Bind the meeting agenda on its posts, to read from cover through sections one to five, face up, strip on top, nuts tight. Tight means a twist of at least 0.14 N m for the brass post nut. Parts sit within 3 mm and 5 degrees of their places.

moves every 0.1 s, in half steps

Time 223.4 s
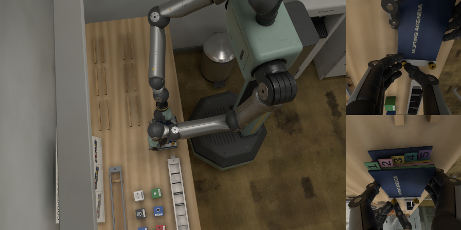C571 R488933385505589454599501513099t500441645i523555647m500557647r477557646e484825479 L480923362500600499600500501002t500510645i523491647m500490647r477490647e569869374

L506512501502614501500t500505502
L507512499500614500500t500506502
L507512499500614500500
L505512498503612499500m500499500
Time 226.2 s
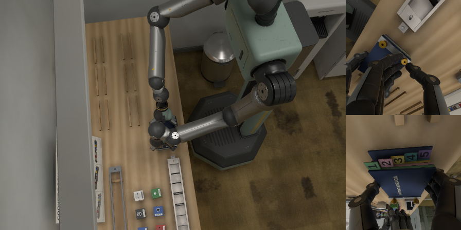C571 R488933385505589454599501513099t500441645i523555647m500557647r477557646e484825479 L482919361501600500439500421005t500513646i523491647m500491646r477490647e566869379

L502498501497390501500
L499498502499390502500
L499500502500386500500
L501500503498386499500
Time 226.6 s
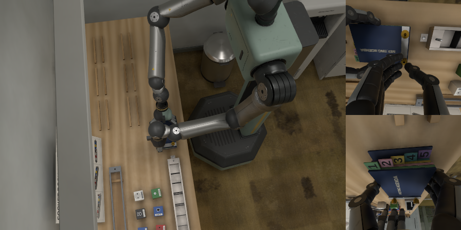C571 R488933385505589454599501513099t500441645i523555647m500557647r477557646e484825479 L482918361500600500520500402003t500512645i523491647m500491646r477490647e569870377

L500500500498388499500
L500500500500388500500
L499498502499386502500
L497498501497386501500
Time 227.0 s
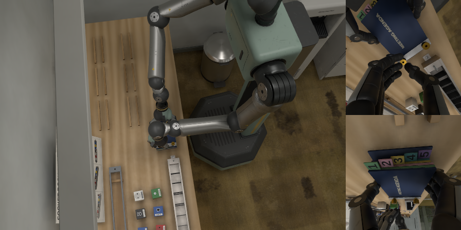C571 R488933385505589454599501513099t500441645i523555647m500557647r477557646e484825479 L481918362500600500587500451003t500511645i523491647m500491646r477490647e571870373

L498500499498388499500
L499500497500388500500
L500500500500388500500
L501500498498386499500
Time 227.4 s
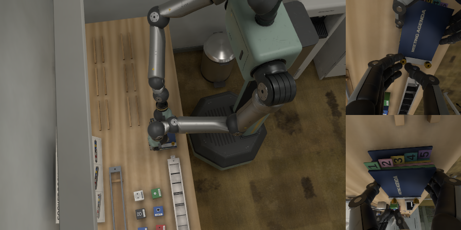C571 R488933385505589454599501513099t500441645i523555647m500557647r477557646e484825479 L481919361500600500594500534003t500511645i523491647m500491646r477490647e570869370

L501500498498386499500
L501500498499386502500
L503500499498388499500
L503500499498388499500
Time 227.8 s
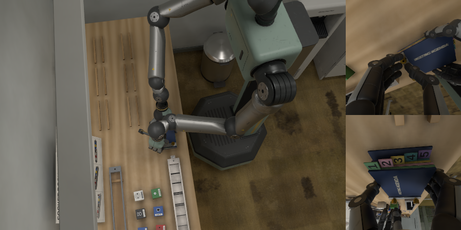C571 R488933385505589454599501513099t500441645i523555647m500557647r477557646e484825479 L481919361500600500534500594003t500511645i523491647m500491646r477490647e567868366

L501498498500388500500
L503498499500388500500
L503498499498386499500
L502500501498388499500
